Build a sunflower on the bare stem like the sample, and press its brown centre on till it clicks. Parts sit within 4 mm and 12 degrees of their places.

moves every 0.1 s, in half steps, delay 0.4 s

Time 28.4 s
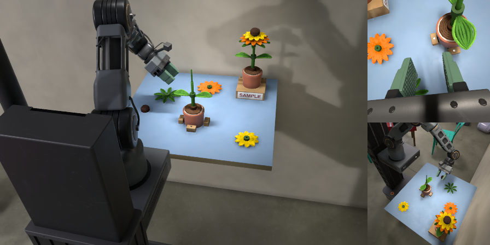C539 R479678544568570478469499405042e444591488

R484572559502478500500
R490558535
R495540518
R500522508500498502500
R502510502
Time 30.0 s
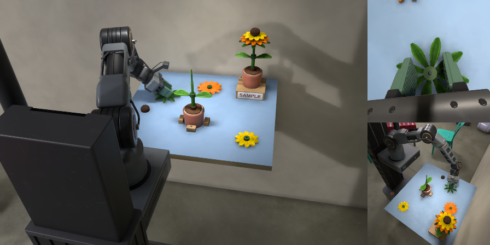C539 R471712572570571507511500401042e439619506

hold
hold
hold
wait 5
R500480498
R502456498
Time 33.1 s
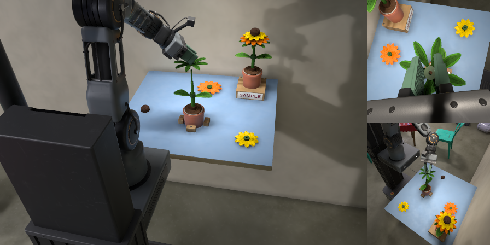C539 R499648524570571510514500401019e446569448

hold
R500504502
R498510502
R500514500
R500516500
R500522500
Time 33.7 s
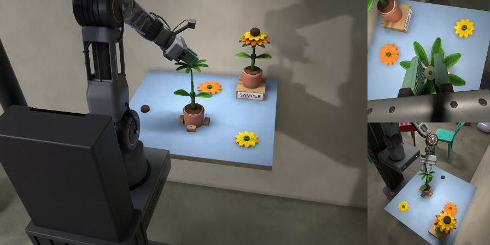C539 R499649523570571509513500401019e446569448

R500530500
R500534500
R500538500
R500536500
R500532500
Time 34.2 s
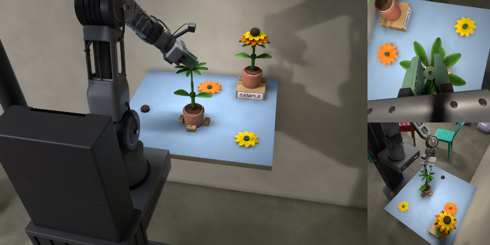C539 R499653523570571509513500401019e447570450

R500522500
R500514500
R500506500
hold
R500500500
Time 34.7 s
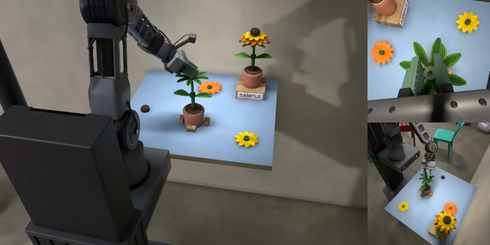C539 R499662523570571509513500401019e448571456

hold
R500500500500500500513
hold
hold
hold
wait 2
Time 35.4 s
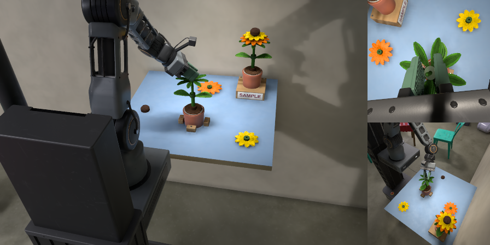C539 R499664523570571509513500401018e449572457

hold
hold
hold
hold
hold
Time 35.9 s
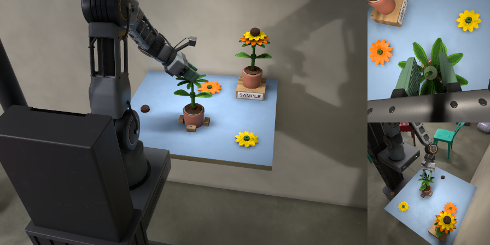C539 R499664523570571509513500401032e449572457

hold
hold
hold
R486484499500500500510
R472466498
R468448496
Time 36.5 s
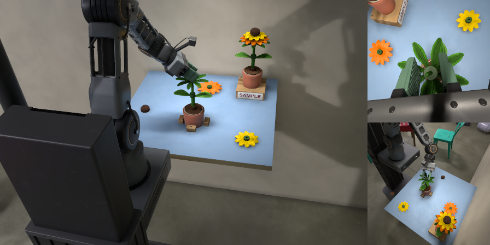C539 R499664523570571509513500401032e449572457

R474438502
R495446512
R520464527500498500500
R547490549
R564514570500498500500
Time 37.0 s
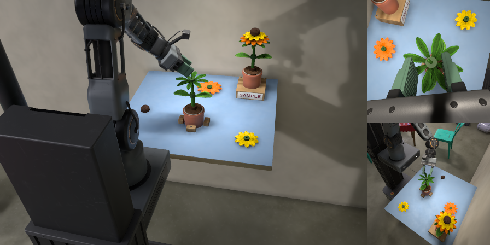C539 R494656523570571509513500401042e446570452

R565540584
R560558591500496500500
R552572591
R544580592500496498500
R534586592
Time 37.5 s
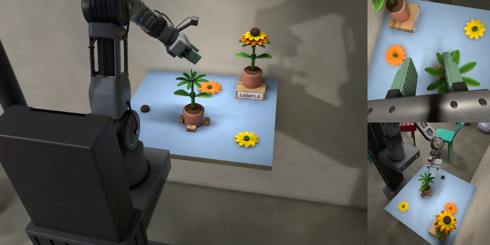C539 R503652535569571510515500401042e449572457

R525590589502496500500
R519594585502496500500
R515598581
R507604578500496500500
R502606570
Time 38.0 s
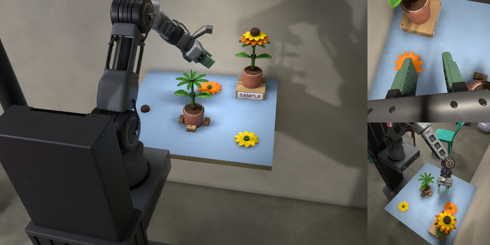C539 R515672559569571511517499401042e459588483

R499596552
R498580534
R497558518
R498536508
R500514502
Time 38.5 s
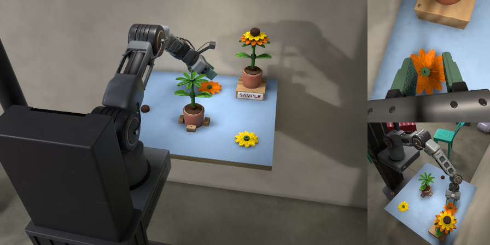C539 R518699579569571512519499402042e463616502

hold
hold
hold
R500510500500500500477
R498520500
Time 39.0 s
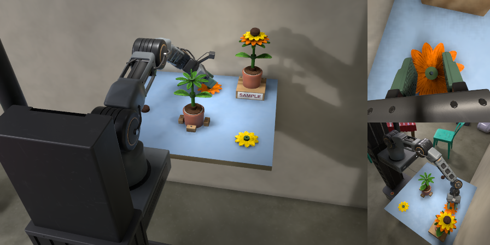C539 R518710582569571513519499402042e464630506

R498516500
hold
hold
hold
hold
R502500500500500500497
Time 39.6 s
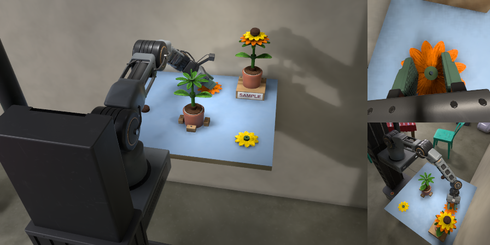C539 R518712583569571513519499402035e464632506

hold
hold
hold
hold
R500500500500500500496
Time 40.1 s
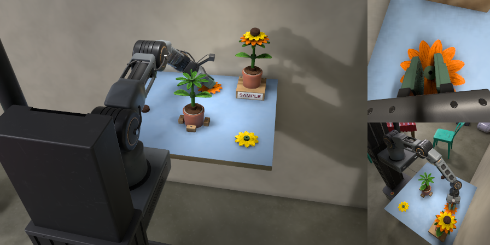C539 R518712583569571513519499402020e464632506

R500500500500500500509
R500500500500500500490
hold
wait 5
R500500500500500500510
R500500500500500500504
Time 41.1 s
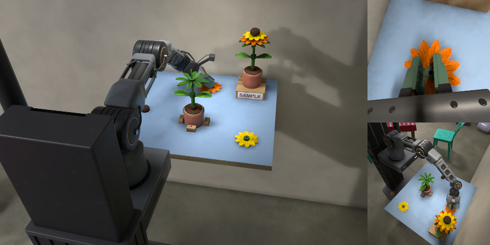C539 R518712583569571513519500402016e464632506

hold
hold
hold
hold
hold
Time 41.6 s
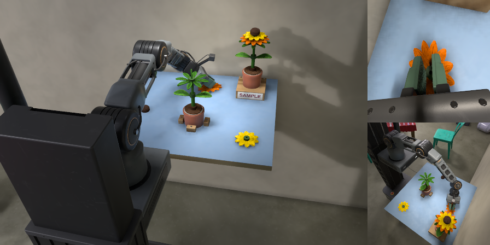C539 R518712583569571513519499402013e464632506

hold
R500500500500500500524
hold
hold
hold
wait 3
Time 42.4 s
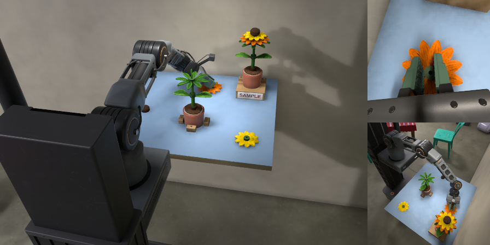C539 R518712583569571513519499402018e464632506

hold
R500496500
R500484500
R500474500
R500470500
R502476500
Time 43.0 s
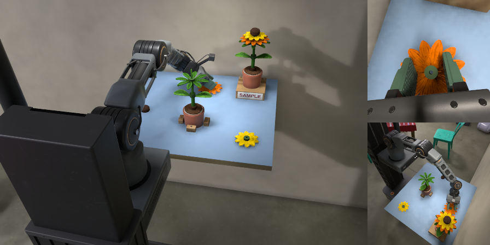C539 R518712583569571513519499402042e464632506

hold
hold
hold
R500492500
R500488500500500502500
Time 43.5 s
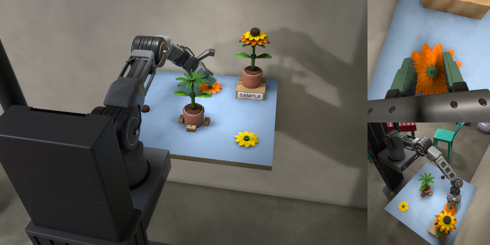C539 R518706582569571513519499402042e464628505

R500504500
R500522500500500498500
R500526500
R500518500
R500510500
hold
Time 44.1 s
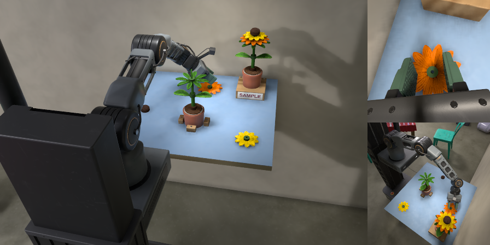C539 R518706582568572513519500402042e464627505

hold
hold
R500508500500500500476
R500516500
R500514500
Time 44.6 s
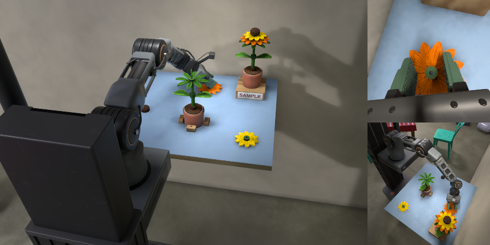C539 R518710582569571513519499402042e464630506

hold
hold
hold
hold
hold
hold
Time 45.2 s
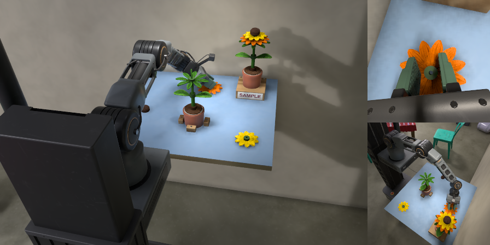C539 R518712583569571513519499402031e464632506

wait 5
R500480498
R500454496
R497424488
R495406478
R492392466500502500500
R491388456500504502500
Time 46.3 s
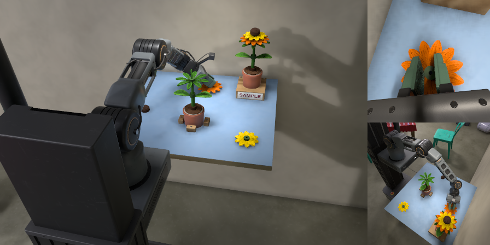C539 R518709582569571513519499402019e464631506

R487388449500504502500
R484390439500504500500
R482398431498504500500
R479406425498504500500
R475412415500506500500
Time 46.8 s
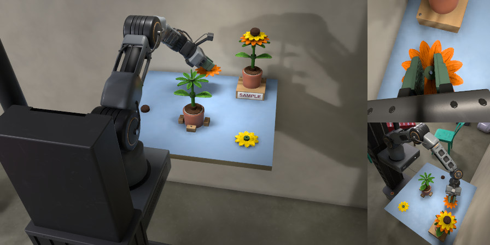C539 R516683574569571513518500402019e462608498

R470420408
R468430402498504500500
R466444396498504500500
R464464394
R462484398
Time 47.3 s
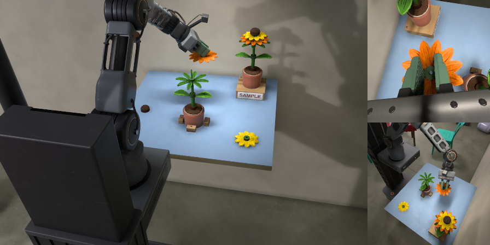C539 R511659557570571511515500401019e456584478

R471502424
R483514457
R493516482
R498510494
hold
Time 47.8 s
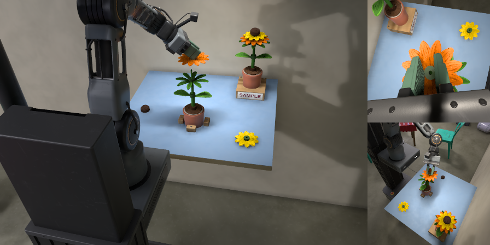C539 R500646527570571509513500401019e448570452

R500502500
R500502500
hold
hold
R500504500
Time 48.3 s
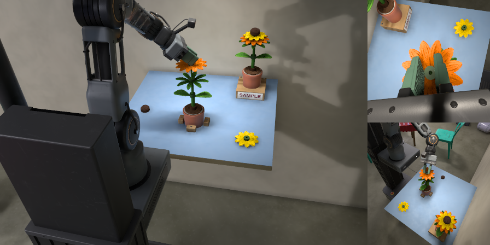C539 R499648523570571509513500401019e446569448

R500510500
R500516500
R500518500
R500522500
R500526500
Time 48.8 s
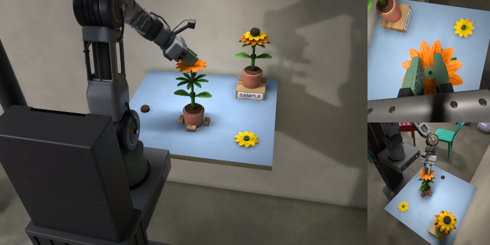C539 R499649523570571509513500401019e447569448

R500532500
R500532500
R500526500
R500518500
R500510500
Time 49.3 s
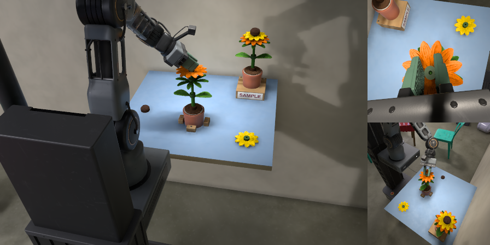C539 R499655523570571509513500401019e447570451

hold
hold
R500500500500500500513
hold
hold
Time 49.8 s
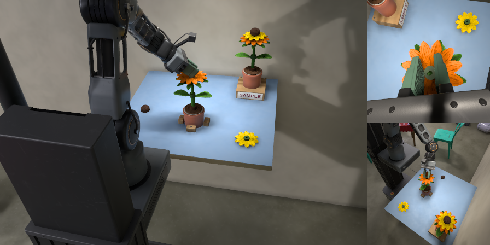C539 R499661523570571509513500401019e448571455

hold
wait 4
R490486499500500500510
R482472497
R482462495
R496458496
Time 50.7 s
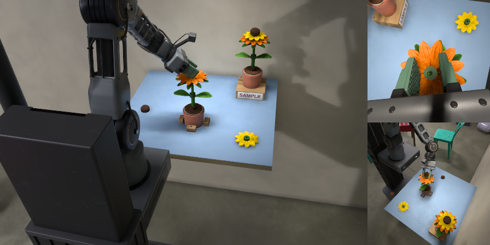C539 R499661523570571509513500401032e448571455

R522460495
R550466493
R579486485
R601506478
R608530471500502500500
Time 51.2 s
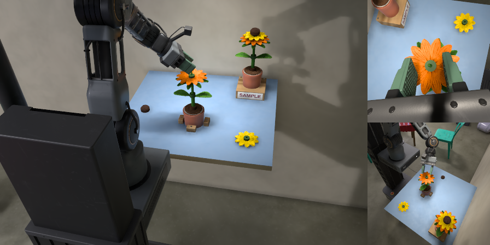C539 R496653523570571509513500401042e446570449

R602548466
R594564460
R583576453
R571586452500502500500
R559592452
